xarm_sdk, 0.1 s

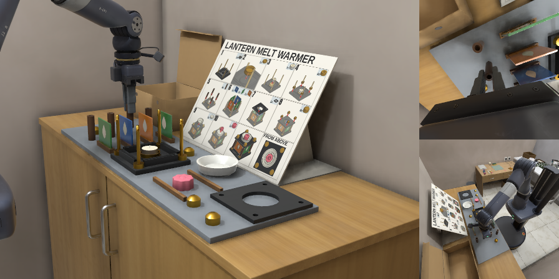R 546 207 87, 1 -1 -100, -9 -100 0, 18. Base. Camera -37 -1075 414, 53 80 -29, 84 -55 1
arm.set_servo_cartesian([546.2, 207.2, 86.9, 179.7, -0.5, -5.0])
arm.set_gripper_position(139)
base.move(0.0, 0.0, 0.0)

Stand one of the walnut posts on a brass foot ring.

arm.set_servo_cartesian([545.5, 188.4, 132.1, 179.7, -0.4, -5.1])
arm.set_gripper_position(78)
